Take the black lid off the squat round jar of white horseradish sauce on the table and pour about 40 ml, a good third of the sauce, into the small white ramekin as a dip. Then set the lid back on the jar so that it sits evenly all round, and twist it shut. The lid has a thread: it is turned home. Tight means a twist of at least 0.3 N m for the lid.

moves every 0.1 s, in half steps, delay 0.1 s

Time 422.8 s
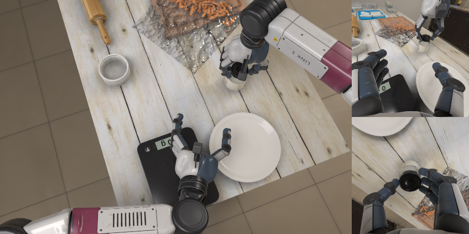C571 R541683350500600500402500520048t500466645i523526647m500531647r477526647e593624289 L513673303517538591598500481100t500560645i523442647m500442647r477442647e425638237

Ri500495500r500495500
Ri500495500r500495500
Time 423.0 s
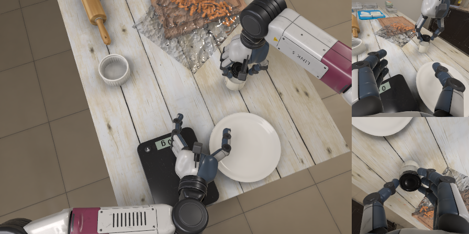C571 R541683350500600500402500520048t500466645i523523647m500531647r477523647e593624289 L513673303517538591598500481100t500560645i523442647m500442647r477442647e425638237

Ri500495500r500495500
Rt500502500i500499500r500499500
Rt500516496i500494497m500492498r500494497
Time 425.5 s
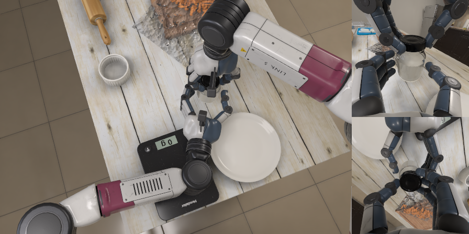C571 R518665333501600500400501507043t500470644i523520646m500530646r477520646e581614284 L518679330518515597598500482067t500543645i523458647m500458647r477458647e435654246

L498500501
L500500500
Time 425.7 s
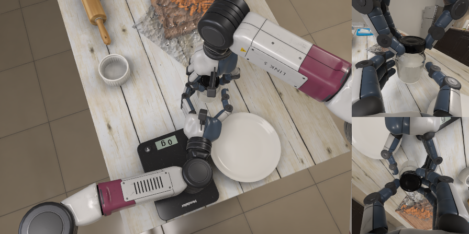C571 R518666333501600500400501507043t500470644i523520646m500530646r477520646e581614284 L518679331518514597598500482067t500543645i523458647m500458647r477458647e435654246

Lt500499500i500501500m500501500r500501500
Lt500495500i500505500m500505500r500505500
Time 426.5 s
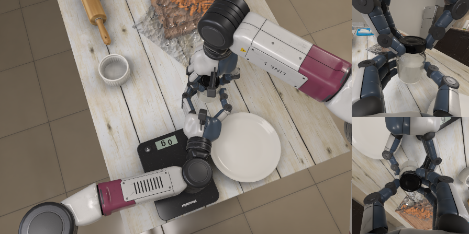C571 R518666333501600500400501507043t500469644i523520646m500530646r477520646e581614284 L518679331518514597598500482056t500538645i523464647m500464647r477465647e435654246

Lt500492498i500504499m500504499r500503499
Lt500479494i500512498m500511498r500510498
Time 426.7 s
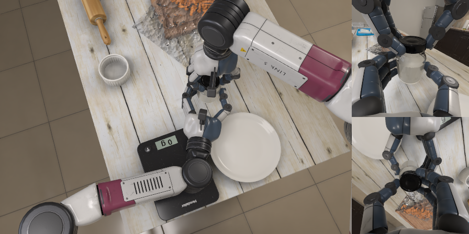C571 R518666333501600500400501507043t500470644i523520646m500530646r477520646e581614284 L518679331518514597598500482055t500538646i523463647m500465647r477466647e435654246

Lt500467489i500518496m500518496r500516496
L500498500t500466488i500518496m500518496r500518496
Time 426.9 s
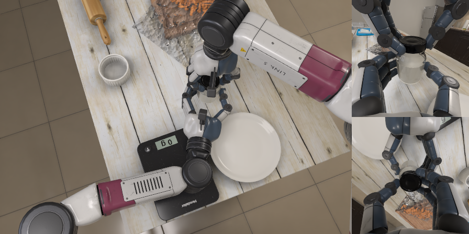C571 R518666333501600500400501507043t500470644i523520646m500530646r477519646e581614284 L518679331518514597598500482054t500537645i523464646m500465646r477466646e435654246

R500498500501498502500 Lt500466489i500519497m500519496r500518496
hold
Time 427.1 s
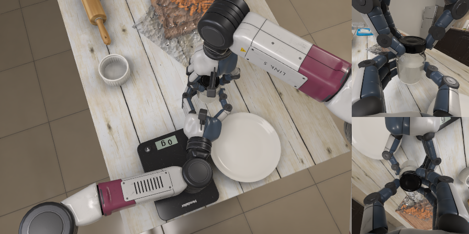C571 R518666333501600500400501507043t500470644i523520646m500530646r477519646e581614284 L518679331517514597598500482052t500535644i523465646m500466646r477467646e435654246

Lt500467489r500519496
Li500519496
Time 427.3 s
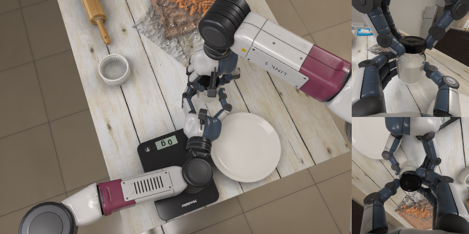C571 R518665333500600500400500506043t500470644i523520646m500530646r477519646e581614284 L518679331517514597598500482052t500535644i523465646m500466646r477467646e435654246

hold
hold
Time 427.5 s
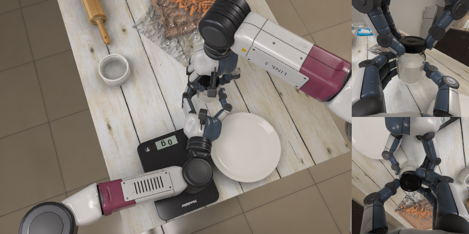C571 R518665333500600500400500506043t500470644i523520646m500530646r477519646e581614284 L518679331517514597598500483052t500535644i523465647m500466646r477467646e435654246

hold
hold
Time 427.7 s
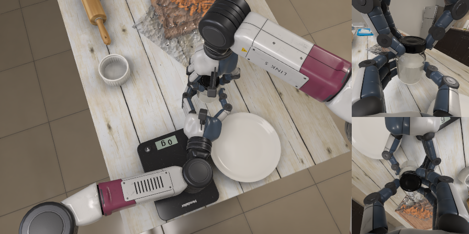C571 R518665333500600500400500506043t500470644i523520646m500530646r477519646e581614284 L518679331517514597598500483052t500535644i523465646m500466646r477467646e435654246

hold
hold
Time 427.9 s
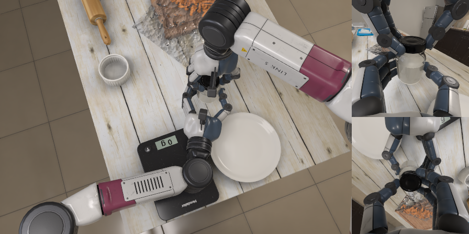C571 R518665333500600500400500506043t500470644i523520646m500530646r477519646e581614284 L518679331517514597598500483052t500535644i523465646m500466646r477467646e435654246

hold
R500500500500496500500
R500500500500488500500
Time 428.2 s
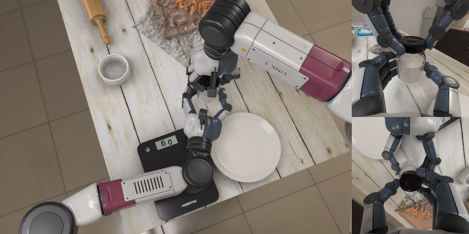C571 R518665333500600500400500506043t500470644i523520646m500530646r477519646e581614284 L518679331517514597598500483052t500535644i523465646m500466646r477467646e435654246

R500500500500478500500
R500498500500468500500
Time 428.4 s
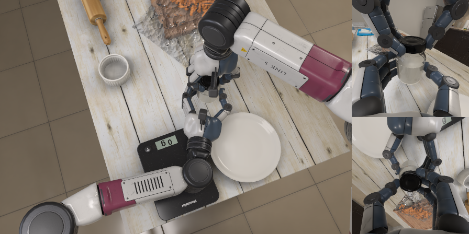C571 R518666333500600500400500501043t500470644i523520646m500530646r477519646e581614284 L518679331517514598599500483052t500535644i523465646m500466646r477467646e435654246

R500498500500452500500
R500498500498436501500
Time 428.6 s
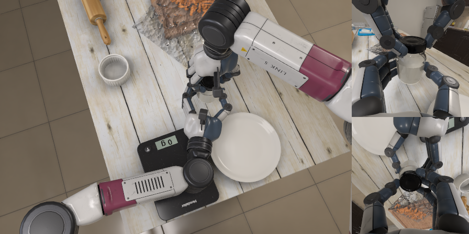C571 R518665333500600500401500489043t500470644i523520646m500530646r477519646e581615285 L518679331516514598599500484052t500536644i523465646m500466646r477467646e436654246

R500498500497418499500
R498498501499402498500
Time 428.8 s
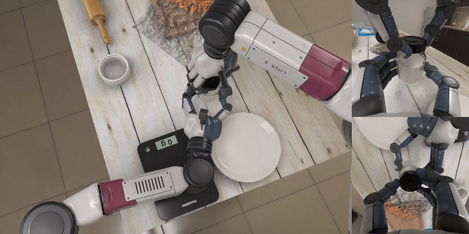C571 R518665333500600499407500464043t500470644i523520646m500530646r477519646e581616285 L518679331516514598599500483052t500535644i523465646m500466646r477467646e436654246

R498498501500394500500
R498498501498392501500
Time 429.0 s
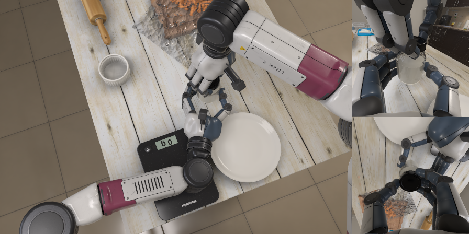C571 R518665333501600499420500440043t500469644i523520646m500530646r477519646e581617286 L518679331517514598599500483052t500535644i523465646m500466646r477467646e435654246

R498500501497392499500
R496500500499392498500
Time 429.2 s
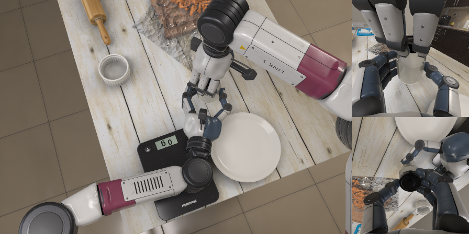C571 R518665333501600498458499409043t500470644i523520646m500530646r477519646e581619287 L518679331517514597598500482052t500535644i523465646m500466646r477467646e435654246

R496498500500394500500
R497498499498394501500 L501498497
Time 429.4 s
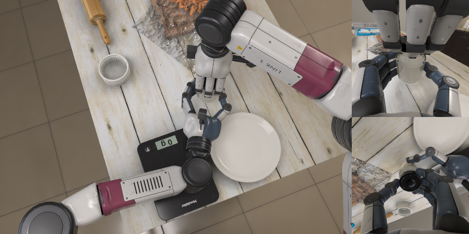C571 R517665333502600498496498400043t500470644i523520646m500530646r477519646e580620288 L517679331517514597598500482052t500535644i523465646m500466646r477467646e435654246

R497498499498394501500
R497498499500394500500
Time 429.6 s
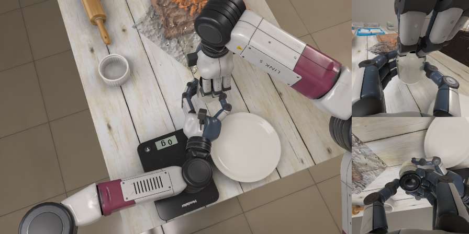C571 R518665333503600498535497406043t500470644i523520646m500530646r477519646e579621288 L517679331517514597598500482052t500535644i523465646m500466646r477467646e435654246

R497498499500394500500
R499498498500392500500
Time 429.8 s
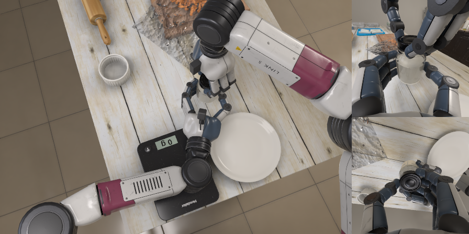C571 R517665333503600499568497426043t500470644i523520646m500530646r477519646e579622289 L517679331517514597598500482052t500535644i523465646m500466646r477467646e435654246

R497498499498392501500
R497498499498394501500
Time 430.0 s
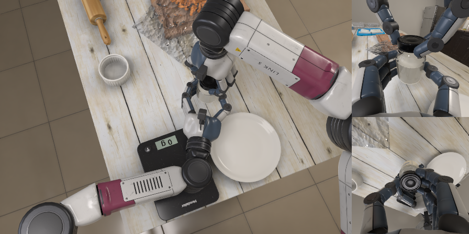C571 R517665333504600499586497450043t500470644i523520646m500530646r477519646e580623289 L517679331517514597598500482052t500535644i523465646m500466646r477467646e435654246

R499498496498394501500
R499498496500394500500
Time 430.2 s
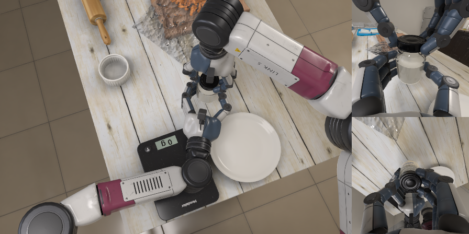C571 R517665333504600500600496496043t500470644i523520646m500530646r477519646e580624289 L517679331517514597598500482052t500535644i523465646m500466646r477467646e435654246

R499498498498394501500
R499498498498394501500
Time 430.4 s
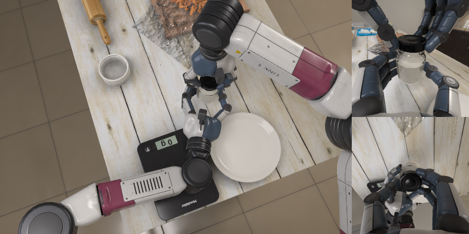C571 R517665332504600501594496535043t500470644i523520646m500530646r477519646e580625290 L517679331517514597598500482052t500535644i523465646m500466646r477467646e435654246

R501498497498394501500
R501498497498392501500
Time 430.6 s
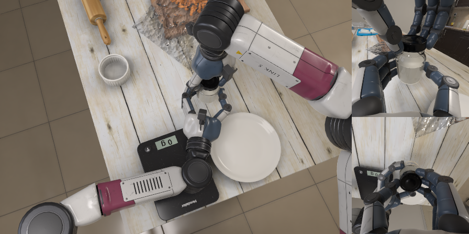C571 R518665332504600502574496568043t500470644i523520646m500530646r477519646e581625290 L517679331518514597598500482052t500535644i523465646m500466646r477467646e435654246

R501498497498392501500e509500501
R500498500498394501500
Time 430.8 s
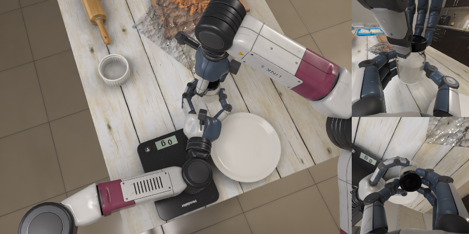C571 R518665332503600502550497586043t500470644i523520646m500530646r477519646e582626290 L518679331518514597598500482052t500535644i523465646m500466646r477467646e435654246

R500498500498400501500
R502498499498410501500
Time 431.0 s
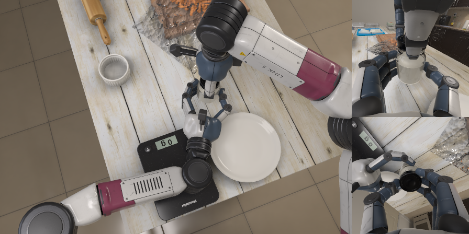C571 R518665332502600503504497600043t500470644i523520646m500530646r477519646e582626290 L518679331518514597598500482052t500535644i523465646m500466646r477467646e435654246

R502498499497428499500
R500500500497446499500
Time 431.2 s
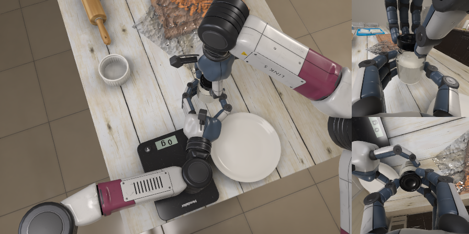C571 R518664332501600502473498596043t500470644i523520646m500530646r477519646e583627291 L518679331518514597598500482052t500535644i523465646m500466646r477467646e435654246

R500498500500466500500
R500494500500486500500
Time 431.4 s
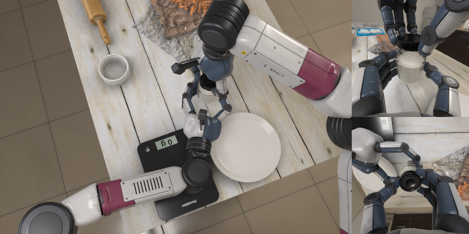C571 R518664332501600502457499590043t500470644i523520646m500530646r477519646e583627291 L518679331518514597598500482052t500535644i523465646m500466646r477467646e435654246

R502488499
R500486500
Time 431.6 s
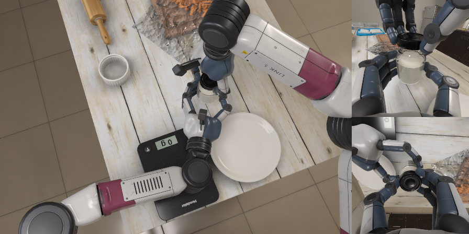C571 R518664332501600502454499589043t500470644i523520646m500530646r477519646e583627291 L518679331518514597598500482052t500535644i523465646m500466646r477467646e435654246

R500488500
hold
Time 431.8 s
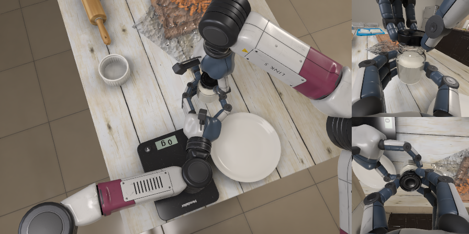C571 R518662332501600502454499589043t500470644i523520646m500530646r477519646e582627291 L518679331518514597598500482052t500535644i523465646m500466646r477467646e435654246

hold
R500498500
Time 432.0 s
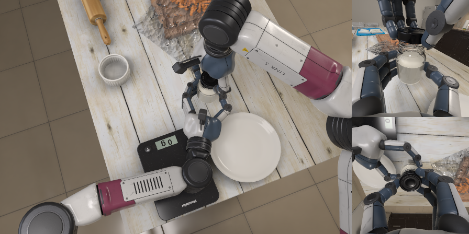C571 R518662332501600502454499589043t500470644i523520646m500530646r477519646e582626291 L518679331518514597598500482052t500535644i523465646m500466646r477467646e435654246

R500490500
R499482498
